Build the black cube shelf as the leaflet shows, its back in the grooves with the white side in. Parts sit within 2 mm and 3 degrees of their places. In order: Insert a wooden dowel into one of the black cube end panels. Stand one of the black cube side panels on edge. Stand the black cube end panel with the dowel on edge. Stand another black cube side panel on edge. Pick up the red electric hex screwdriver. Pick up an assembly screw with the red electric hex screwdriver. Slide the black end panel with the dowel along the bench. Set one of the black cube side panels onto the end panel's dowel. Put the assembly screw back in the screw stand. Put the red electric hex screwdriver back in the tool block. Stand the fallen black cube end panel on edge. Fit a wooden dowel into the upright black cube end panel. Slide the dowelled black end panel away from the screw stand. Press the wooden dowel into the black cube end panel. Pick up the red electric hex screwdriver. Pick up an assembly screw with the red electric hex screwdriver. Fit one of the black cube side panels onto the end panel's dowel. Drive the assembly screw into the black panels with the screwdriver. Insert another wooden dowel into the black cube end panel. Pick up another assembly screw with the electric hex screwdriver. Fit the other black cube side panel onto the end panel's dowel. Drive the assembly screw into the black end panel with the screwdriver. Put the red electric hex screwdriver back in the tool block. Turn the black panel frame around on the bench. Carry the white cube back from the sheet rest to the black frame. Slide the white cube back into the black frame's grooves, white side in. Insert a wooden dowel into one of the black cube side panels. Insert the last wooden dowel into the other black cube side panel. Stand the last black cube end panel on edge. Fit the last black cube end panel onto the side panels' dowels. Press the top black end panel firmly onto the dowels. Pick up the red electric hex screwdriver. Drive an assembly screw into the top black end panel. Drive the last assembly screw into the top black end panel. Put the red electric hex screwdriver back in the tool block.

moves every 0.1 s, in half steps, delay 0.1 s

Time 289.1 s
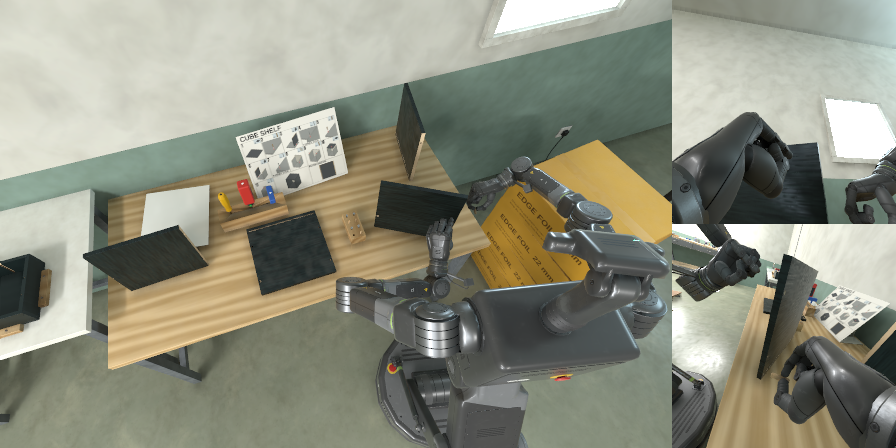C560 R627788433474588461404474506000t518536606i519553608m507544567r490542560l479540555e683729384 L592757402540503592536592481000t521456580i518452624m506456574r490460567l478461559e508757338

R461418538503514525500 L521508509527494524500
R458420536501514527500 L520510511527494524500
R452422521501514524500 L520510511527494524500
R446430500501512518500 L520508511527492524500
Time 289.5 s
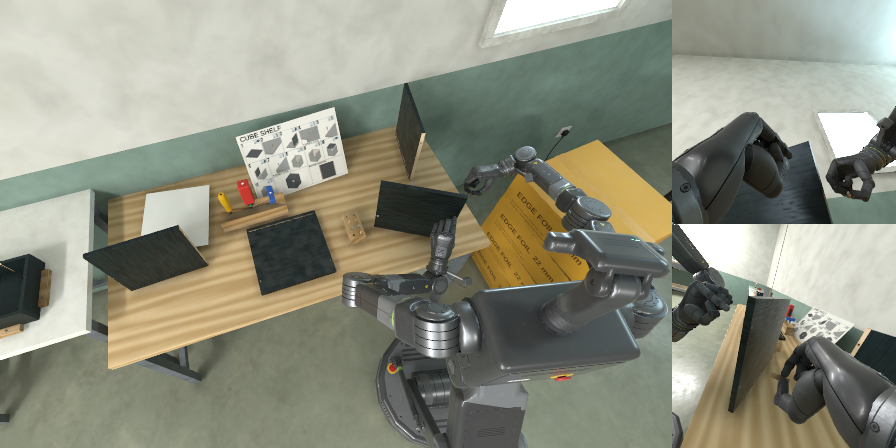C560 R619773441456583465410458515000t518536606i519553608m507544567r490542560l479540555e680726386 L595759404536492593521598500000t521456580i518452624m506456574r490460567l478461559e513758342

R449450471501508511500 L518508509525494520500
R455468451 L515506507522494518500
R468486444 L511506506519496515500
R477492448 L509504505514496514500
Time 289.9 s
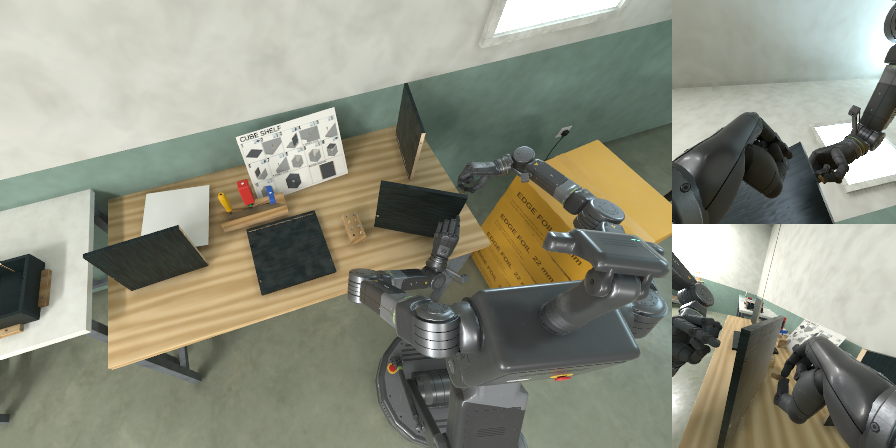C560 R608762437447579469415450519000t518536606i519553608m507544567r490542560l479540555e688726383 L599760406533481592505598519000t521456580i518452624m506456574r490460567l478461559e517758345

R487498459 L506502505510498510500
R492500468 L505502504508498506500
R497500482
hold
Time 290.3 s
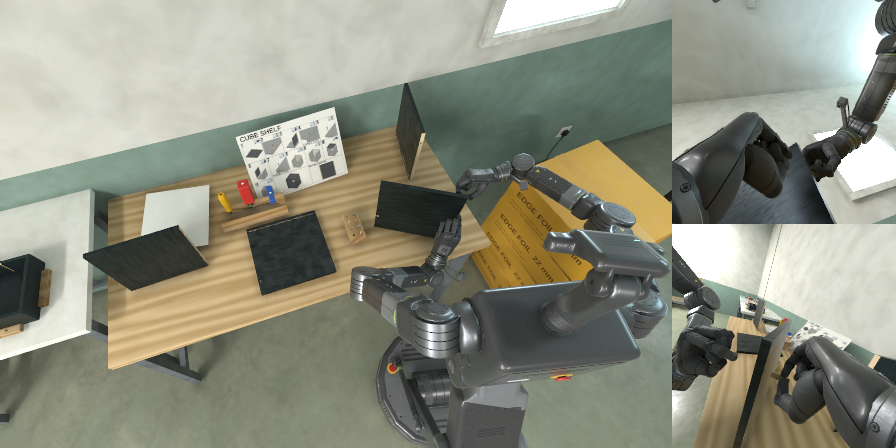C560 R606762430447579469415450520000t518536606i519553608m507544567r490542560l479540555e695726381 L600761408533476591498597526000t521456580i518452624m506456574r490460567l478461559e519758347

R500496497 L500498497
hold
L500498497
R498498499
hold
L501496496
hold
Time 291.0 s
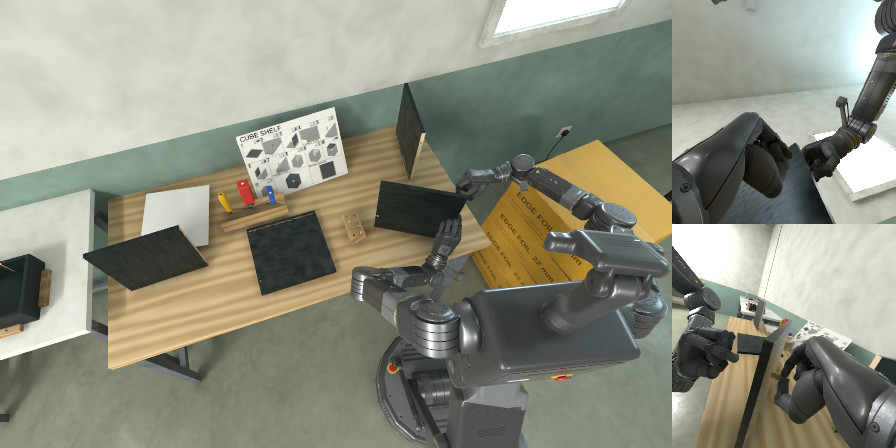C560 R606762429447579469415450520000t518536606i519553608m507544567r490542560l479540555e696726380 L601761408533476591498597526000t521456580i518452624m506456574r490460567l478461559e520758347

hold
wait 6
L502498507
L503498518500500503500
L504498527
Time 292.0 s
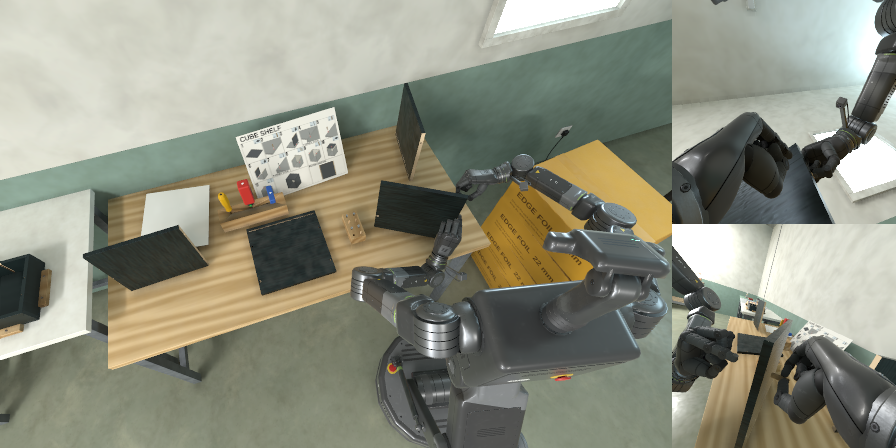C560 R606762429447579469415450520000t518536606i519553608m507544567r490542560l479540555e696726380 L601761408533476591498597526000t521456580i518452624m506456574r490460567l478461559e520758347

L503498528
L502498522500498500500
L503498518
L503498513
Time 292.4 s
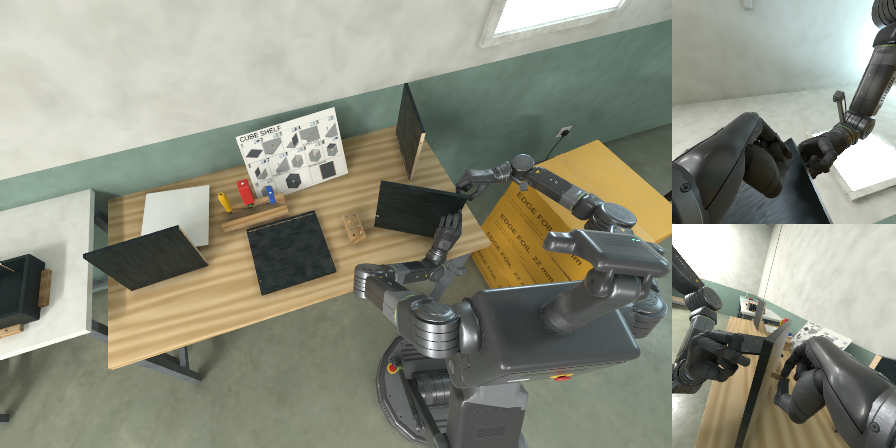C560 R606762429447579469415450520000t518536606i519553608m507544567r490542560l479540555e696726380 L602761413533477591497597526000t521456580i518452624m506456574r490460567l478461559e522758349

L502498510
hold
L500498500
hold
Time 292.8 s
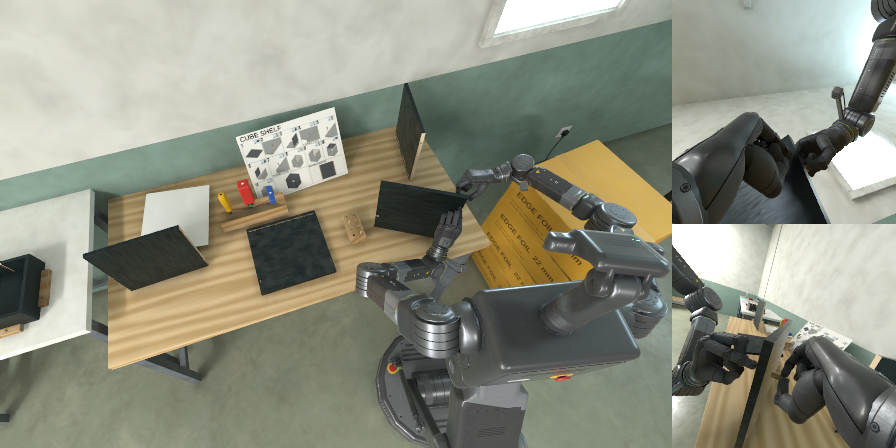C560 R606762429447579469415450520000t518536606i519553608m507544567r490542560l479540555e696726380 L602761415533477592497597526000t521456580i518452624m506456574r490460567l478461559e524758350

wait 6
R498496493503502500500 L498498499
R498494490507504498500 L500498500
hold
R499496494503502500500
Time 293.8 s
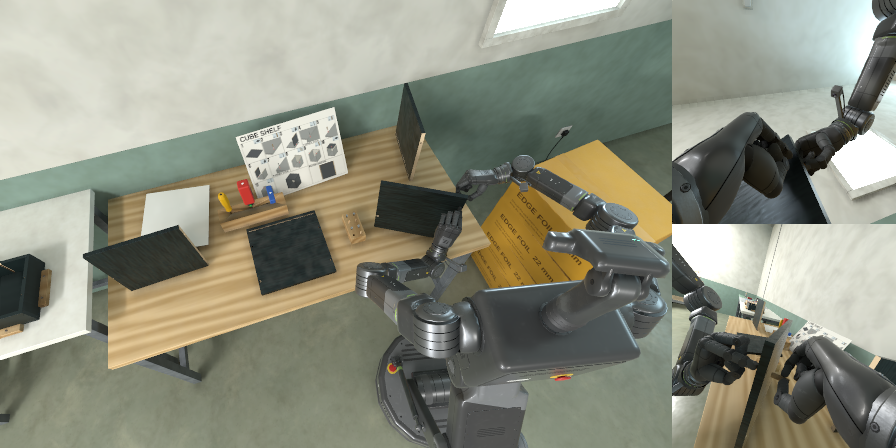C560 R606762429447579471415450520000t518536606i519553608m507544567r490542560l479540555e697726380 L602761416533477592497597526000t521456580i518452624m506456574r490460567l478461559e524758350

R500498497 L498498499
hold
hold
hold
hold
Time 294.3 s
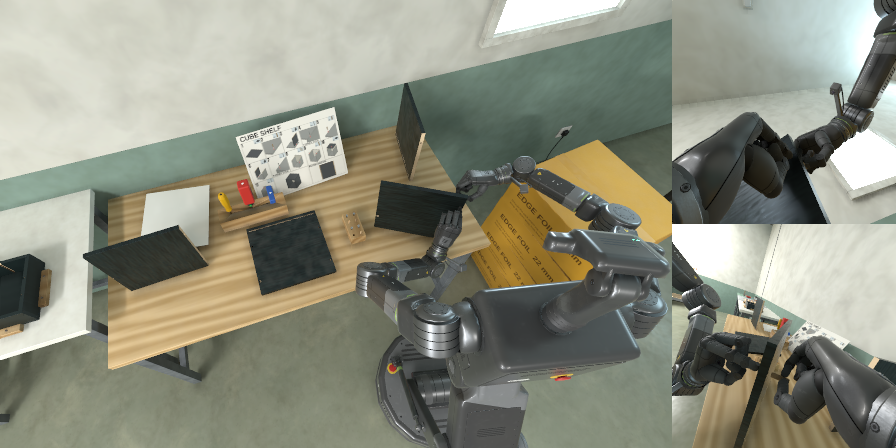C560 R606762428446580472416450520000t518536606i519553608m507544567r490542560l479540555e698726379 L602761416533477592497597526000t521456580i518452624m506456574r490460567l478461559e524758350

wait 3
R498498496
R498498496503502500500
R498498493
hold
hold
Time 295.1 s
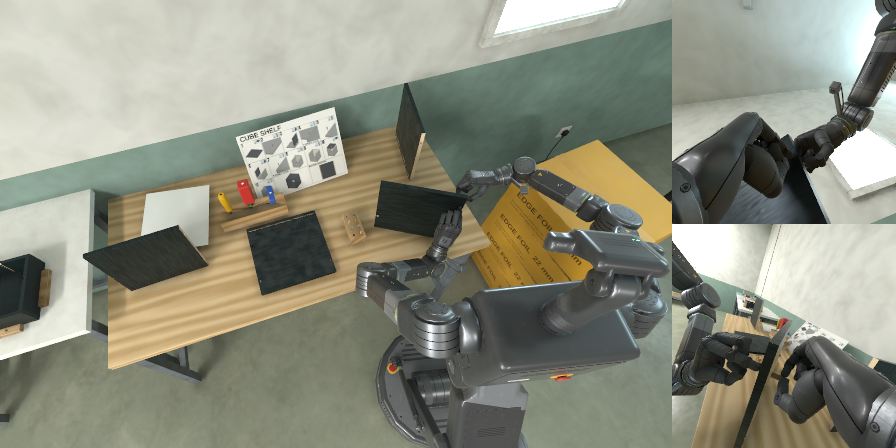C560 R606762428446580473416450520000t518536606i519553608m507544567r490542560l479540555e699726379 L602761416533477592497597526000t521456580i518452624m506456574r490460567l478461559e524758350

R498496496
R498496493
hold
R498498493
R498498493
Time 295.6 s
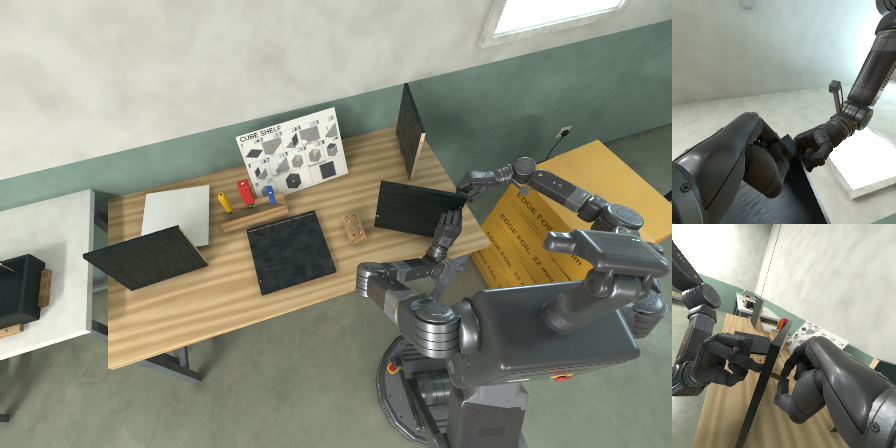C560 R605761427446580474416450520000t518536606i519553608m507544567r490542560l479540555e700726379 L602761416533477592497597526000t521456580i518452624m506456574r490460567l478461559e524758350

R498498493
hold
hold
hold
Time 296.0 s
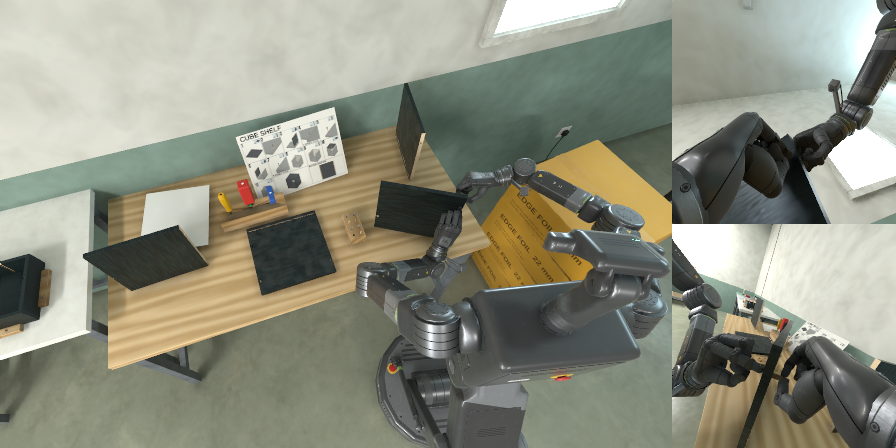C560 R605762427446580473416450520000t517535606i519553608m507544567r490542560l479540555e700726378 L602761416533477592497597526000t521456580i518452624m506456574r490460567l478461559e524758350

R498498496t501502499i501497497m500499501
R498498493
Rt501503499i501496497m499500500l500500499
Rm500501499
Rr500500499l500501499
Rm500500499 Li499499500
hold
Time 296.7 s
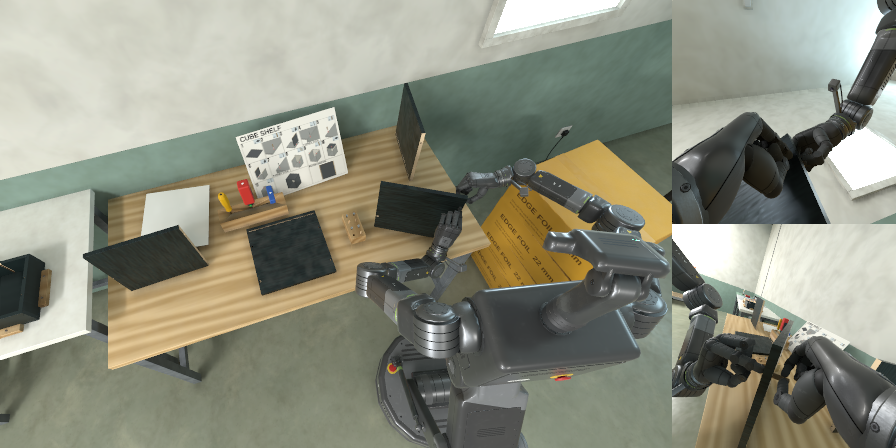C560 R605762426446580473416450520000t518535606i519553608m507544567r490542559l478540554e700726378 L602761416533477592497597526000t521456580i518452624m506456574r490460567l478461559e524758350

Rt501504499 L500498500
R499498494 L500498503i499499501
R498498493t501505499i501495498m500500499r500500499l500500499 Li499498501
Rt501505498i501494497m500501498r500501498 L500496503i499500500
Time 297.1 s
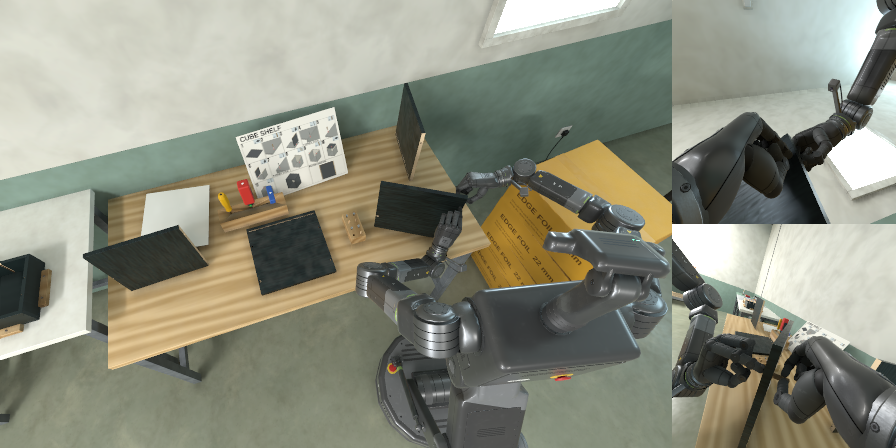C560 R605762426446580473416450520000t518536606i519554608m506544566r490542559l478541553e700726378 L602761416533477592497597526000t521456580i517452625m506456574r490460567l478461559e524758350

Rt501506497m500501498l500501498
Rt501507497i501493496m500500498r500501498 Li499500500
Ri502492495 Li499500500
Rm500500499
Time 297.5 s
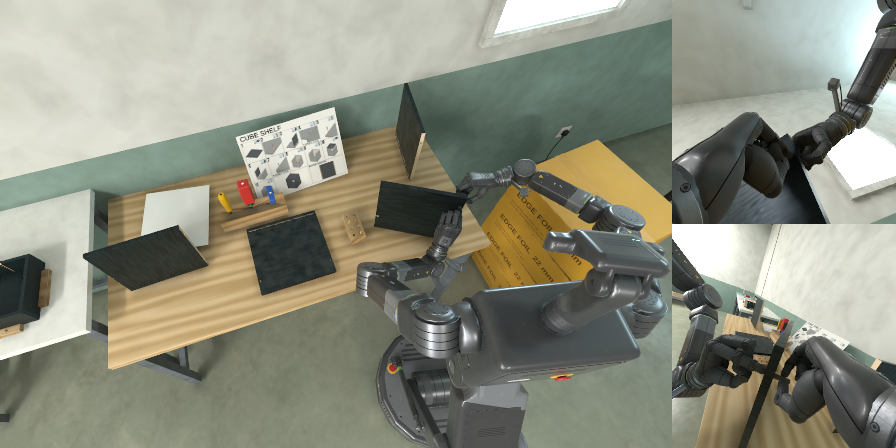C560 R605762426446580474416450520000t517536607i519554608m506545564r490543557l478542551e700726378 L602761416533477592497597526000t521456580i517452625m506456574r490460567l478461559e524758350

Ri501492495
Rt502508496
Li500499500
hold
